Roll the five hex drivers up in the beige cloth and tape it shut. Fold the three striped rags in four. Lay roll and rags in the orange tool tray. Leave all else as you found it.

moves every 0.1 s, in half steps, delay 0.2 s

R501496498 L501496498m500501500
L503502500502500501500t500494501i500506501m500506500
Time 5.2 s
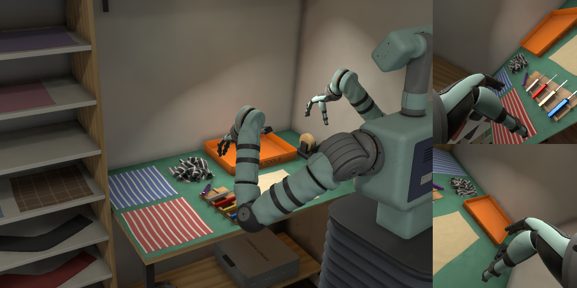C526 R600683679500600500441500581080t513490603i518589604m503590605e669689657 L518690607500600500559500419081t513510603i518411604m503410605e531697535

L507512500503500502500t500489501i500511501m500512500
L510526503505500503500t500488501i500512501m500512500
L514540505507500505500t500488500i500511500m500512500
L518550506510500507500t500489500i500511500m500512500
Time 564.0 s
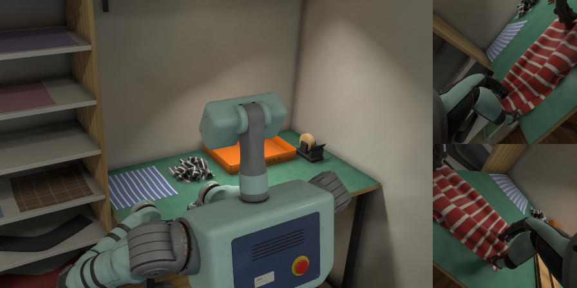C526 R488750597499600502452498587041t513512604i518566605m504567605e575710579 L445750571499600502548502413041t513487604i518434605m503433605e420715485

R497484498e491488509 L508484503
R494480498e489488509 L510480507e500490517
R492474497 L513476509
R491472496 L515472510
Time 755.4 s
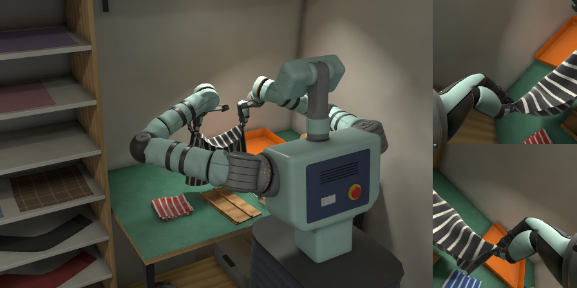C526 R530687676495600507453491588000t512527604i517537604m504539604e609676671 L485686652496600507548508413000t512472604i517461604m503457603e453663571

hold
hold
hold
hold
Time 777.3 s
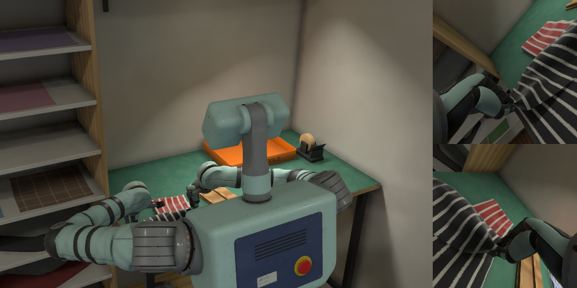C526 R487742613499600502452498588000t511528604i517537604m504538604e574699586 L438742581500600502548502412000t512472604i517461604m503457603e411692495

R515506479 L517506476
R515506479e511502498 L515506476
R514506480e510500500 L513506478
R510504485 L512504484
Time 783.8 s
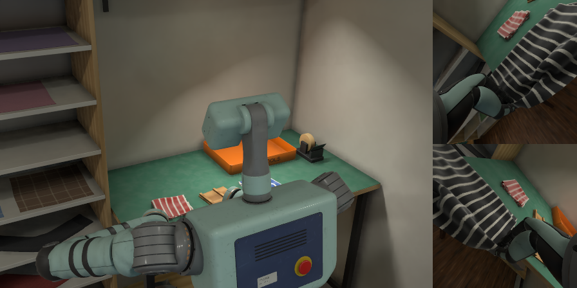C526 R509750580505599490452511587000t511528604i517537604m504538604e591706581 L456750551505599491548489413000t512472604i517461604m503457603e409698485

R494496513 L494496513
R492496511503500500500 L495496514
R492496511 L495496514
R494496513 L494496513
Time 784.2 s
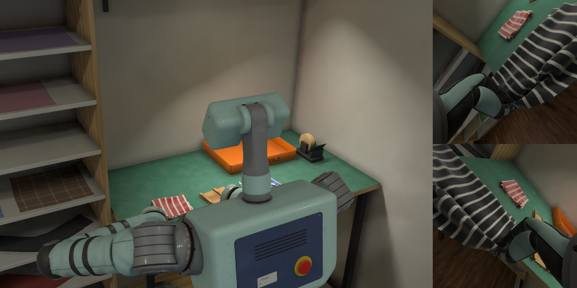C526 R507750583505599491452511587000t511528604i517537604m504538604e590705581 L455750554505599491548489413000t512472604i517461604m503457603e409697486

R493496510 L495496511
R494498508 L496498509
R497500508 L495500507
R498502506 L495502507
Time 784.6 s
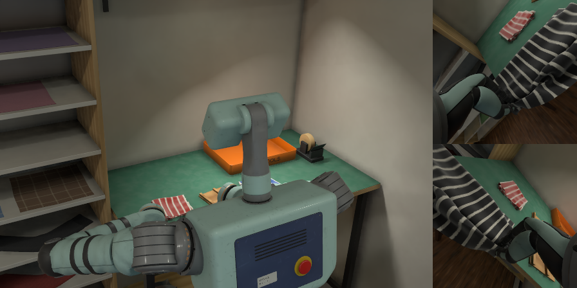C526 R505750586505599491452510587000t511528604i517537604m504538604e588705582 L453750557505599491548489413000t512472604i517461604m503457603e410697487

R497502505 L497502508501500498500
R497500505 L497502508
R497500505 L498500506
R499500504 L499500504
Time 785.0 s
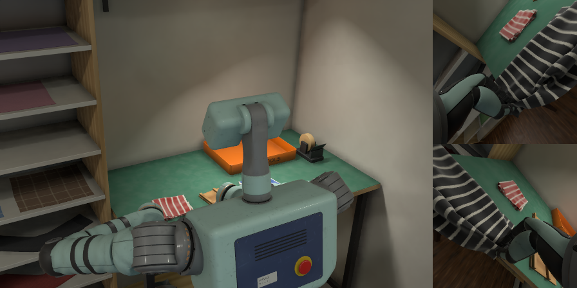C526 R504751588505599491452510587000t511528604i517537604m504538604e588705582 L452751559506599491548489413000t512472604i517461604m503457603e410697488

R500498503 L499498502
R500498500 L500498500
hold
hold
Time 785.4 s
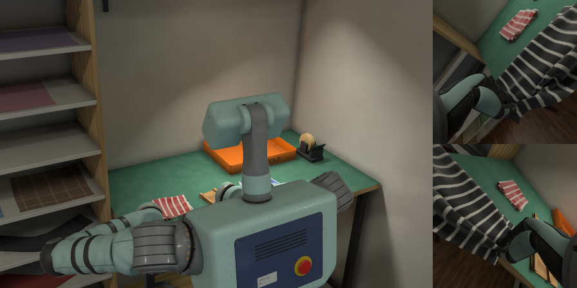C526 R504751589505599491452510587000t511528604i517537604m504538604e588705582 L452751560506599491548489413000t512472604i517461604m503457603e410698488

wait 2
R501500498 L501500498
R501502498
L501500498
R501500498 L501500498
hold
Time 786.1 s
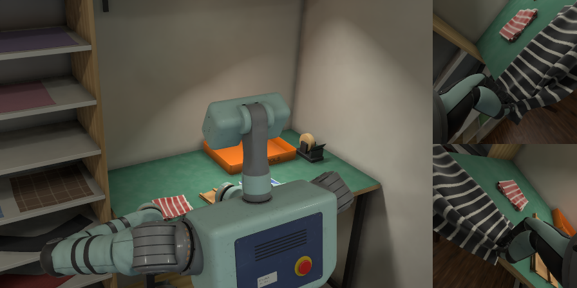C526 R504752589505599491452510587000t511528604i517537604m504538604e588705582 L452751560506599491548489413000t512472604i517461604m503457603e410698488

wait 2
Rt503510497i500497499m500503500 L502500497t502491497i500504498m500495501
R502498494t502495501i502516503m500514502 L502500494t501505500i501486502m500484502
R503498492t502482501i501530502m500529502 L503500492t501518501i501473502m500475503
R505498493t502478501i501532501m500529501 L506500492t501521501i500467501m500480502
R503500495i500531498m500524499 L503502492t500517500i500471499m500480500
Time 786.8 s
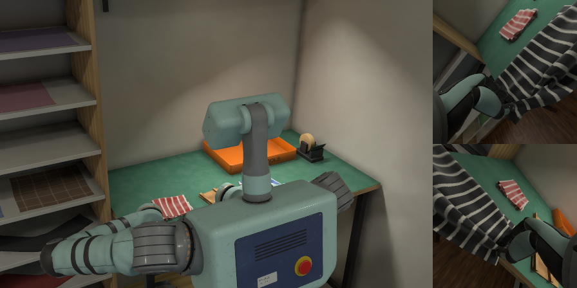C526 R504752588505599491452510587001t511528604i517540605m504542604e588705581 L452752560506599491548490413003t512471603i517459605m503452604e410698488

R502502497t500492499i500525496m500517498 L501504496t500507500i500477498m500484500
R502504497i500520496m500512499 L500506497i500482497m500487500
R502502497i500514497m500509500 L502504497i500487498m500490500
R502500497i500510499 L503504495m500491501
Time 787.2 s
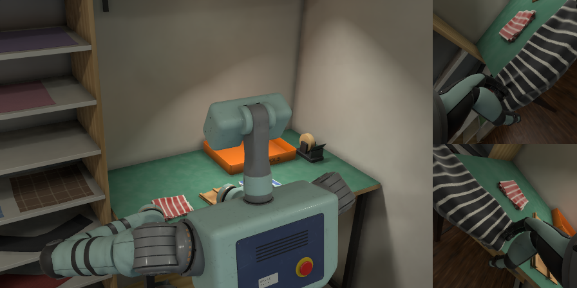C526 R505751586505600492452510587052t513507605i517571603m504572604e588706581 L453751558505600492548490413050t512492605i517429604m504430604e410698487

R502502497i500505500m500505501 L502504494i500497500
R503502495i500500501 L503502492i500500501m500494502
R505500493i500498502m500503502 L503502492i500503502
R505500493i500495502m500501502 L503502492i500507502m500497502
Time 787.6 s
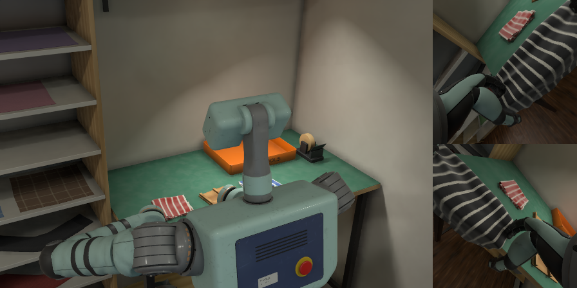C526 R505751586505600492452509587059t513507604i517582602m503575603e589706581 L453751557505600492548490413057t513492605i517420603m504426603e410698487

R505502493i500493502m500499502 L505502493i500508501m500499502
R503502495i500492502m500498502 Li500507501m500501502
Ri500493501m500496501 Lm500503502
R502502497m500494501 Lm500504502
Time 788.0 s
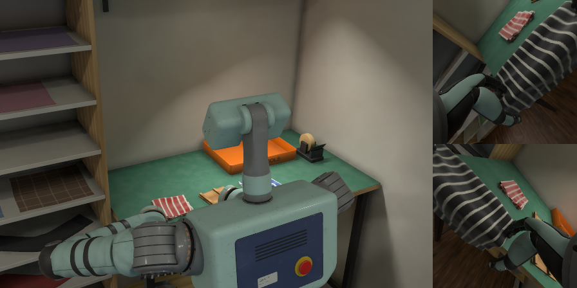C526 R506751585505600493452509587059t513506604i517577604m504579605e589706581 L454751556505600492548491413055t513492605i517427605m504423605e410698486

Rm499493501 L501504496m500505501
Rm499491500 Lm500506501
Rm499490500 Lm500507501
Rm500489500 Lm499508501
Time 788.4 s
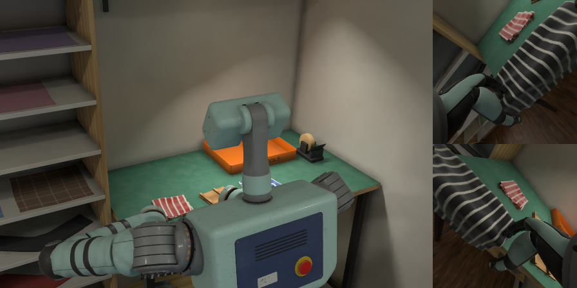C526 R506751585504600493452509587056t513506604i517571605m504578606e589706581 L454750556505600492548491413053t513492605i517429605m504423606e410698486

R502502497m500490500 Lm499509500
Rm500490500 Lm499510500
Lm500509499
Lm500508499
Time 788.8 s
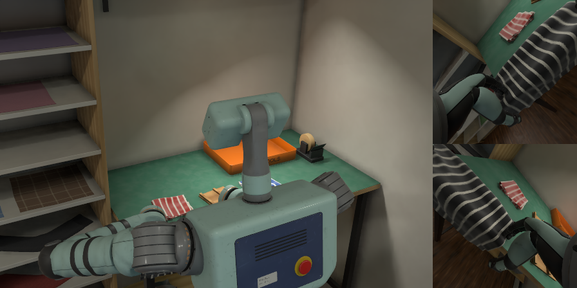C526 R506751585505600492452509587053t513506604i517571605m503574606e589706581 L454750556505600492547491412052t513492605i517429605m503425606e410698486

Rm500493499
Rm500494499
L502502497i501500500m500503500
Rm500501500 Lm501501500
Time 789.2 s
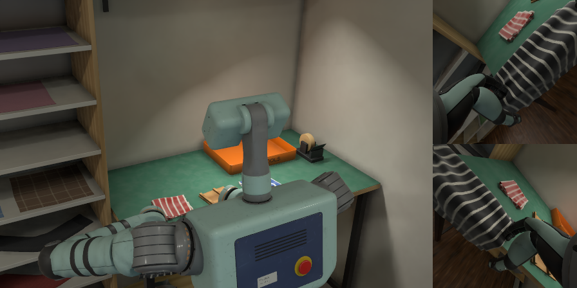C526 R506751584505600492452509587051t513507604i517571605m503569605e589706581 L454751556505600492548490413049t513492605i517429605m503432605e410698486

Rm500505500 Lm501500500
Rm500506500 Lm501499500
Lm500498500
R500500500 Lm500497501
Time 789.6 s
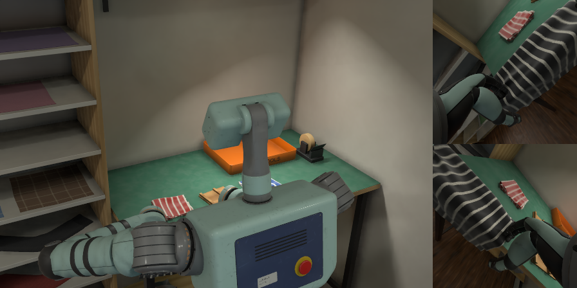C526 R506751584505600492452509587050t513507604i517572605m503567605e589706581 L454751556505600492548490413048t513492605i518429605m504434605e410698486

R498500503i501499501m500502501 L500502503
R497502508 L498502506m500496501
R495502511 L496502509i501501500
R494502513i501502500 L495502511m500495500
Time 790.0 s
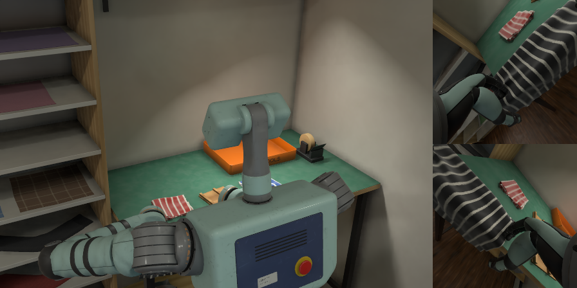C526 R506751585505600492452509587051t513507604i517570605m503571605e589706581 L454751556505600492548490413048t513492605i518430605m504433605e410698486

R494502513i501504500m501503500 L495502511i500498500m500494500
R494502513i501506500 L495502511m500493501
R494502513i500507500 L495502511i500496500m500494501
R494502513i500509500 L495502511m500494501
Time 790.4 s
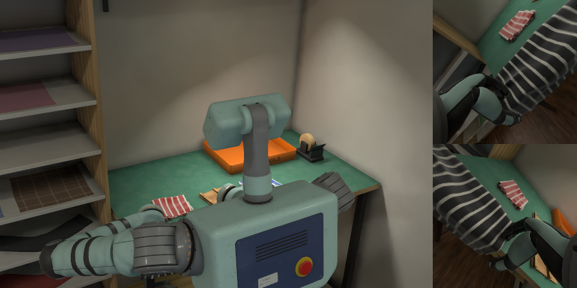C526 R505751587505600492452510587049t513507604i518566606m504570605e588705581 L453751558505599491548490413048t513492605i518432605m504431605e410698487

R494502513m500503501 L493502510i500496500
R495504514i500510499m499504501 L492502511i500496500
R495504514i500510499 L494502513i500496500m500494501
R494502513i500510499 L495504511
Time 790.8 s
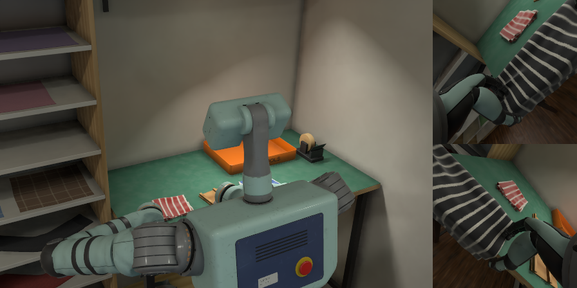C526 R504751589505600492452510587050t513507604i518568606m504571605e587705582 L452751560505599491548490413049t513492605i518431605m504430605e410698488

R494502513 L495502511i500496500
R495502514m500505501 L492502511
R495504514 L492502511m499493502
R494504513i500505500 L493502510
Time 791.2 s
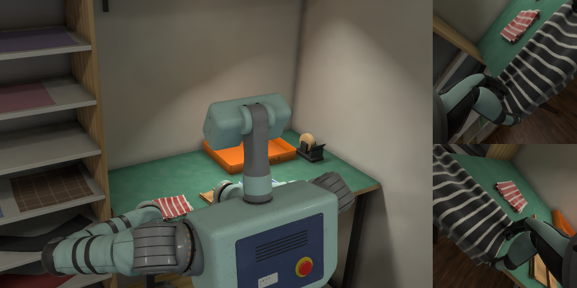C526 R502751592505600492452510587052t513507604i518573605m503571605e586705582 L451751563505599491548490413050t513492605i518429605m504430605e411698489

R494502513 L495502511
R494502515m499506500 L494504513i499499501m500493501
R494504515i500504500 L492504511
R494504513 L493502510
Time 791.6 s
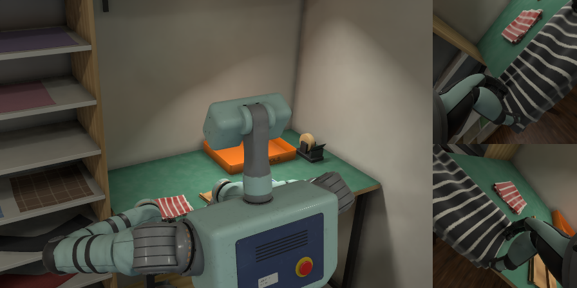C526 R501751594505600492452509587053t513507604i518573605m504571605e585704583 L449751565505599491548490413050t513492605i518427605m503431605e411697490

Rm500504501 Li500498500m500493501
Ri500506500 L498504503
hold
hold
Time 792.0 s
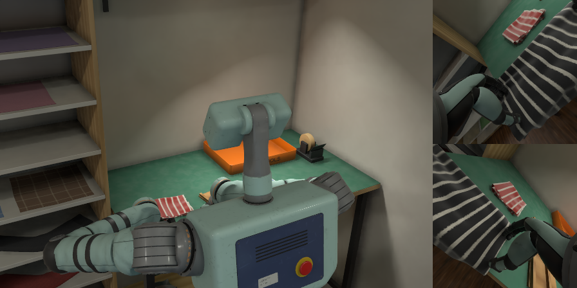C526 R500751596505600492452509587052t513507604i518571605m503573605e584704583 L448751566505599491548490413050t513492605i517429606m503429605e411697491

R500504503 Lm501494501
Li501499499
Rm501503501
hold
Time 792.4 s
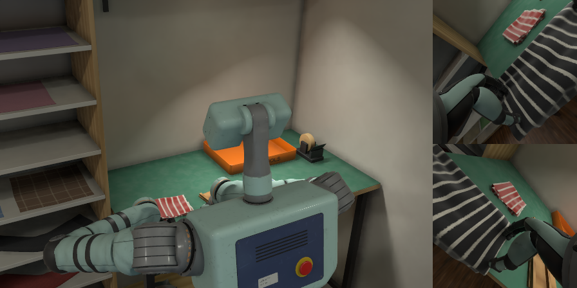C526 R500751596505600492452509587052t513507604i518571605m503572605e584704583 L448751567505600492548490413050t513492605i517429606m503429605e411697491

hold
Ri500506500 Li500501501
hold
Li500501500
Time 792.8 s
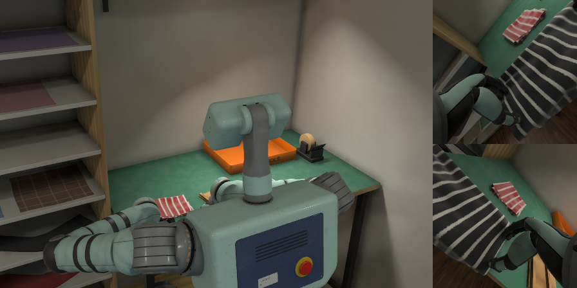C526 R500751596505600492452509587052t513507604i518571605m503572605e584704583 L448751567505600492548490413050t513492605i518428605m504429605e411697491

R500498500500500500500
R500498500498500499500
R500498500 Li499500500
R501494498m500502500 Lm500493501
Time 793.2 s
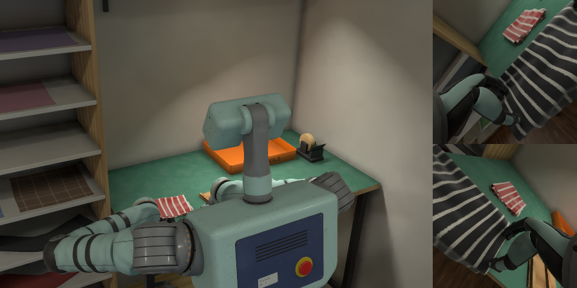C526 R500751596505600492452509587054t513507604i518574606m504573606e584704583 L448751567505600492548490413050t513492605i518429605m504430605e411697491

R502488497i500502500m500501500
R502486497i500499500m500499500
R499488494i500496500m500497499 Lm500492501
R495488489i500495500
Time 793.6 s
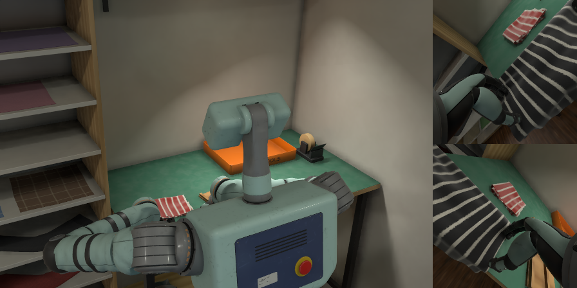C526 R500749596505600492452510587056t513507604i518577605m504575606e584703583 L448751567505600491548490413049t513492605i517430605m503430605e411697491

R490490486
R488492482
R487492481498500499500
R486490482 Li501500500
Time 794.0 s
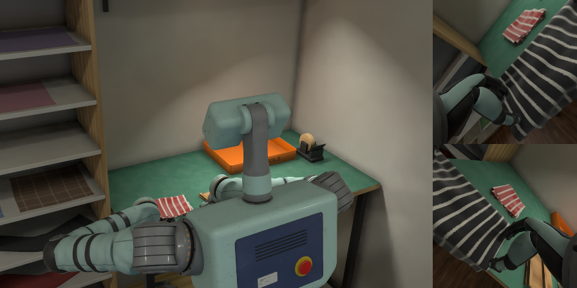C526 R499748594505600491452510587053t513507604i518572605m504572605e582703583 L448751567505600491548490413050t513492605i517429605m503430605e411697491

R486490482
R487492481 Lm500492501
R488492482
R490494486
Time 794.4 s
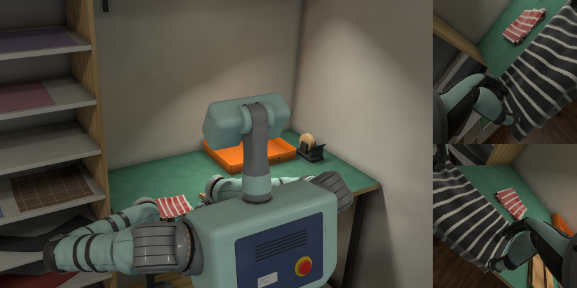C526 R496746590506599491452511587053t513507604i518572605m504572605e578704583 L448751567505600491548490413050t513492605i518429605m503430605e411697491

R493494490
R497496493497500500500 Lm501491501
R500498497
hold
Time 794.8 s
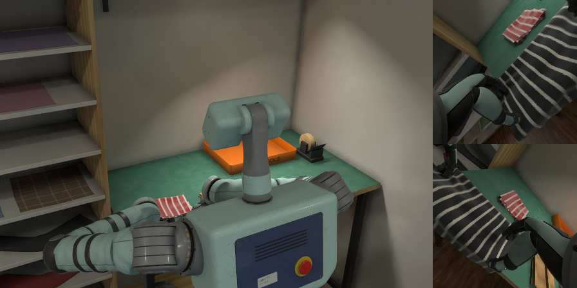C526 R494745587506599491452511587053t513507604i518572605m504572605e577704583 L448751567505600491548490413050t513492605i518429605m503430605e411697491

Li499500500
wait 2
R500498500
hold
R500498500
Lm500491501
hold
Li500501500
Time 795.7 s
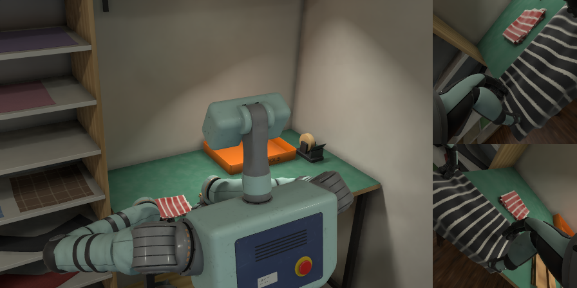C526 R494745587505599490452512587053t513507604i518572605m504572605e576704583 L448751567505600491548490413050t513492605i517429605m503429605e411697491

R497500500
R493502500
R487506498503500500500 Li501500500
R485506497
R484506498
R484508498
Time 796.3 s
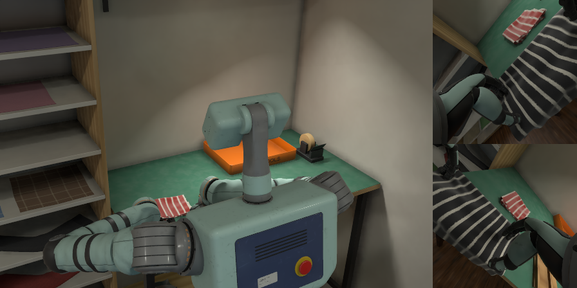C526 R491746587506599491452511587053t513507604i518572605m504572605e574705583 L448751567505600491548490413050t513492605i518430605m503429605e411697491

R487508498
R493506500502500501500
R497506500
R499508502
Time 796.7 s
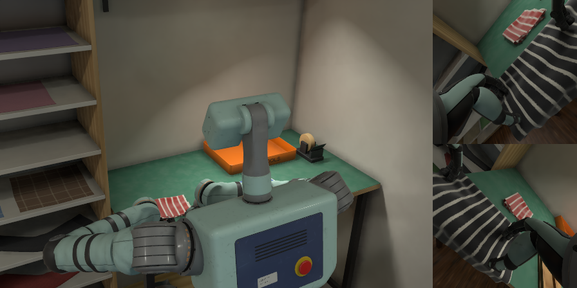C526 R488748587506599491452511587053t513507604i518572605m504572605e571706582 L448751567505600491548490413050t513492605i518430605m504429605e411697491

R499508502 Li499500500
R500504500
hold
hold
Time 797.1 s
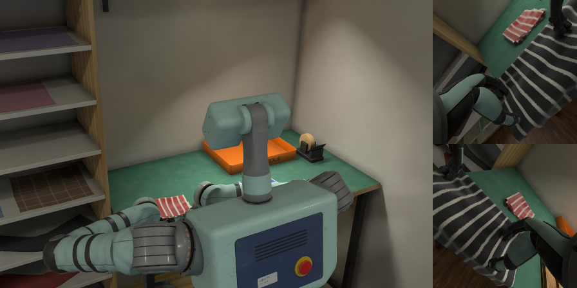C526 R488750587505599491452510587053t513507604i518572605m504572605e571707581 L448751567505600491548490413050t513492605i518430605m504429605e411697491

R500500500
hold
R501500498
R501502498
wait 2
R500500500 L499502502i501499501
R499500504 L498502506
R496502509 L496502509
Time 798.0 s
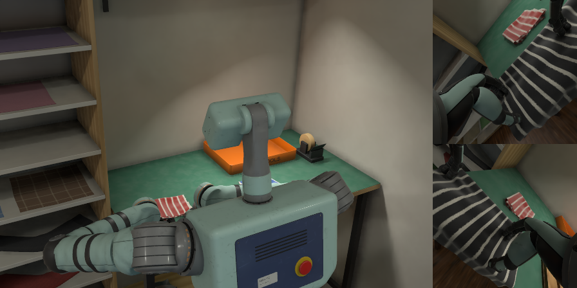C526 R488751587505600492452510587052t513507604i518572605m504572605e571707581 L448751567505600491548490413050t513492605i517430605m503429605e411697491

R495502511 L496502509i500499500
R495500511i500504500 L496504509i500499499
R494502513 L493504510m500494500
R494502513i500506500m499501501 L493502510i500498499
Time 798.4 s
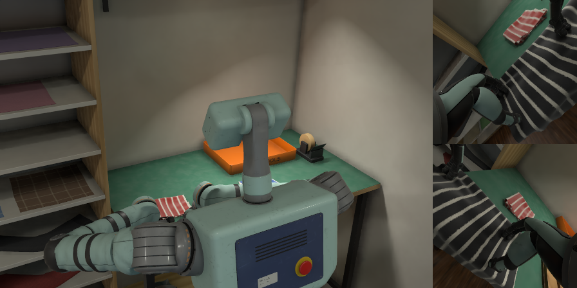C526 R487751589505600492452510587050t513507604i518567605m504571605e570706581 L447751568505599491548490413051t513492605i518430606m504427605e412697492

R495502514i500508500 L493502510m499494501
R495502514i500509500m499503501 L495502511m499495501
R495502514i500510500 L495502511i500500501
R494502515i500510500m500505501 L495502511i500501500m500495501
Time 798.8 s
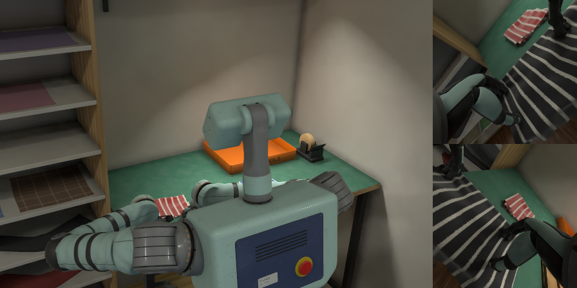C526 R485751591505600492452510587049t513507604i517567605m503569605e569706582 L446751570505599491548490413051t513492605i518429605m503427605e412697493

R494502515i501510500 L493502510m500495501
R495502514i501510500m500506501 L494502508m500496501
Ri501510499
R499502504
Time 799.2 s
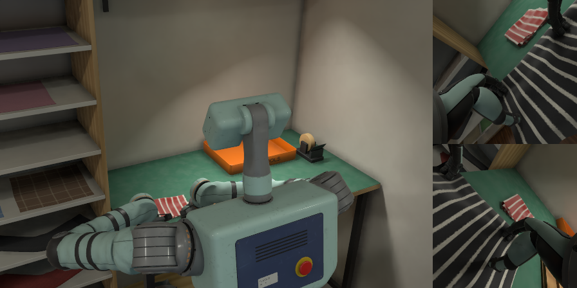C526 R484751594505600492452510587051t513507604i517570605m503570605e568705582 L445751572505599491548490413050t513492605i518430605m503429605e413697494

hold
Rm500505501
Ri500503500
Ri500501500
